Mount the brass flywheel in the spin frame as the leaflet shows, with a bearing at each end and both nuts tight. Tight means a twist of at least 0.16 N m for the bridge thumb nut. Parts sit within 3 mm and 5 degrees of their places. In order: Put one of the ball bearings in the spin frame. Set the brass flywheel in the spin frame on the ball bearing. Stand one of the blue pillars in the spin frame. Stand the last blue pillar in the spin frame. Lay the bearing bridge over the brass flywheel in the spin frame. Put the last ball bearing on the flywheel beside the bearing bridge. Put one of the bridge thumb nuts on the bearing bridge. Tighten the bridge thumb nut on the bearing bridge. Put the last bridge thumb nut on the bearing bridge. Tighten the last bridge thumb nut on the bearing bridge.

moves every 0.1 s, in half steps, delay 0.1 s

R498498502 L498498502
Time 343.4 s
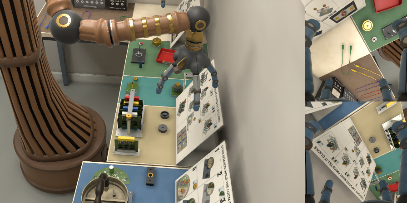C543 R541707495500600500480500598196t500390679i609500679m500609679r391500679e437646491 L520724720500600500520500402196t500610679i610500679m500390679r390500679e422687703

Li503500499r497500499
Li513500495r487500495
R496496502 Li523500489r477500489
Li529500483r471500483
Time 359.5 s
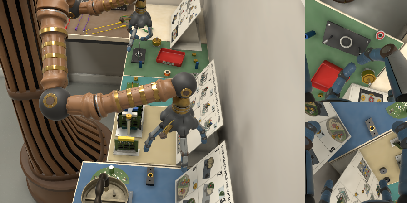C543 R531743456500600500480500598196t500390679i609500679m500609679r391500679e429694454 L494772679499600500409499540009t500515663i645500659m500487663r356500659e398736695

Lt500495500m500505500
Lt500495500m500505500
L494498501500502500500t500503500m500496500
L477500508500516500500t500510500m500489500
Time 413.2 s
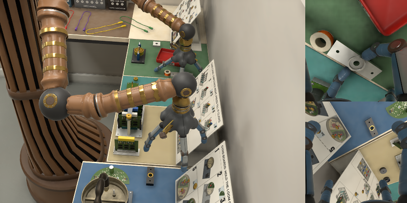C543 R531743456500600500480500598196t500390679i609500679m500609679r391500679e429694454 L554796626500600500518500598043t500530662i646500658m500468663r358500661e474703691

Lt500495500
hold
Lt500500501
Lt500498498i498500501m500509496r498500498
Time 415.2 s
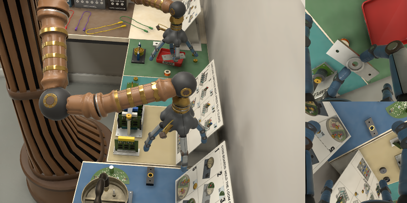C543 R531743456500600500480500598196t500390679i609500679m500609679r391500679e429694454 L536771640502600500470501595034t500525662i621500675m502471661r372500672e457710709

L410500564500432504500i495500502e396560515
L416502561502436502500e399554505
L421502557502440502500e404548495
L423500553502442504500e415532504
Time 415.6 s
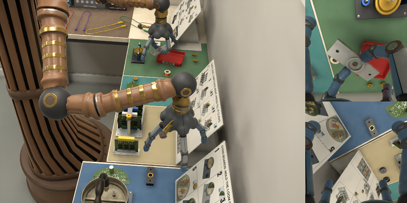C543 R531743456500600500480500598196t500390679i609500679m500609679r391500679e429694454 L520771651502600499433502574034t500525662i617500676m502471661r372500672e438720711

L425500554502444504500e429510528
L427502556502444502500e437494549
L425506556500442502500e436484561
L425512554500444504500e438476561
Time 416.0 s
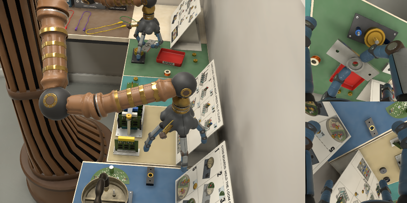C543 R531743456500600500480500598196t500390679i609500679m500609679r391500679e429694454 L504772662502600500408502539034t500525662i616500676m501471661r372500672e419724717

L442520543500458504500e448484538
L464524525500474504500e463498511
L483516511m496518488
L494504503500498502500
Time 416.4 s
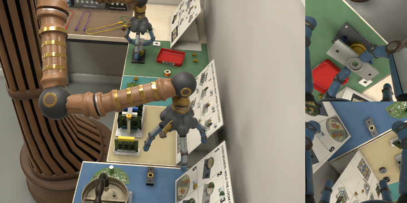C543 R531743456500600500480500598196t500390679i609500679m500609679r391500679e429694454 L493776670501600500401501512034t500525662i616500677m501471661r372500672e406721725

hold
hold
hold
hold
L496502502
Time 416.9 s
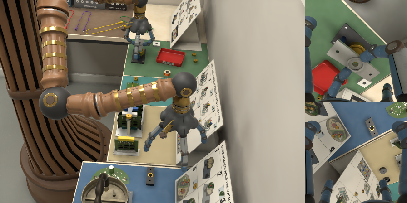C543 R531743456500600500480500598196t500390679i609500679m500609679r391500679e429694454 L493776670500600500401500512034t500525662i616500677m500471661r372500672e406721725

L494506501
hold
hold
hold
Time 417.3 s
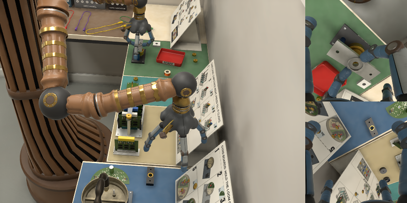C543 R531743456500600500480500598196t500390679i609500679m500609679r391500679e429694454 L493777670500600500401500512034t500525662i616500677m500471661r372500672e405721725

L498502500
L498506500
L498510500
L498510500
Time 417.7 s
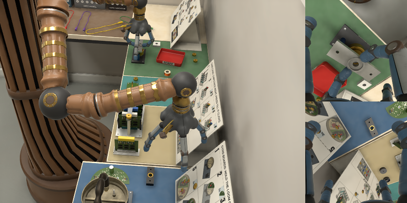C543 R531743456500600500480500598196t500390679i609500679m500609679r391500679e429694454 L493779670500600500401500512034t500525662i616500677m499471661r372500672e405721725

L498510502
L498510502m499518488
L498510502
L498510502
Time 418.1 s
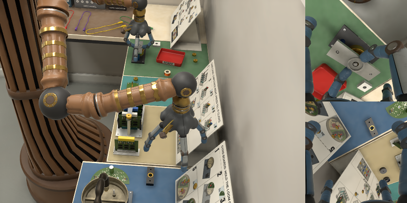C543 R531743456500600500480500598196t500390679i609500679m500609679r391500679e429694454 L493781670500600500401500512034t500525662i616500677m499471661r372500672e405722725

L498508502
L498508500
L498506500
hold
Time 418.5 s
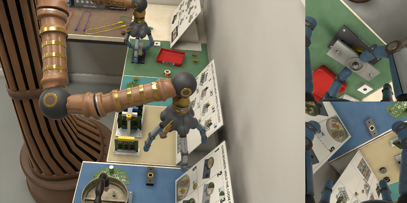C543 R531743456500600500480500598196t500390679i609500679m500609679r391500679e429694454 L493783670500600500401500512034t500525662i616500677m500471661r372500672e405722725

L498498502
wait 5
L498500502t500493496m500511494r499500500
Lt500499500m500501500
Lt500501500m500499500
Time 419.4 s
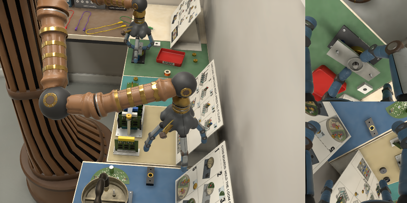C543 R531743456500600500480500598196t500390679i609500679m500609679r391500679e429694454 L493783670500600500401500512034t500525662i616500677m500471661r372500672e405722725

Lt500502500m500498500r500500501
Lt500503500m499498500r500500501
Lm500497501r502500501
Lt500504499m500496503r501500500
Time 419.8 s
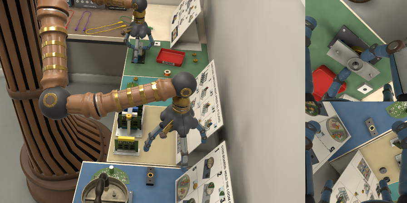C543 R531743456500600500480500598196t500390679i609500679m500609679r391500679e429694454 L493783670500600500401500512039t500528662i616500677m500469662r372500672e405722725

Lt500504499i505500497m500497502r496500498
Lt500504500i516500492m500499500r489500492
Lt500503501i517500490r486500490
L496488500t500501501i524500484r485500488
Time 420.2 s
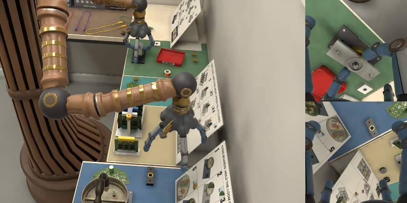C543 R531743456500600500480500598196t500390679i609500679m500609679r391500679e429694454 L493783670500600500401500512046t500532662i621500674m500466664r369500670e405722725

L496464500t500496498i514500490m500507496r493500494
L495446486500504500500t500499500i512500491m500502499r494500495
L494438457500508500500t500496498i500500499m500508496r502500501e551480517
L490452429500512500500t500493496i494500505m500512493r508500506e583460534
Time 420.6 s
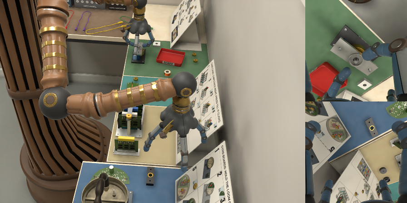C543 R531743456500600500480500598196t500390679i609500679m500609679r391500679e429694454 L493776668500600500401500513041t500530661i643500660m500470661r357500660e406721725

L486480410500516500500t500491495i492500506m500514492r508500506e600456527
L485506400500516500500t500503503i505500496m500494504r495500496e585480494
L483516396498516500500t500507505i507500494e562508459
L481520396498518500500
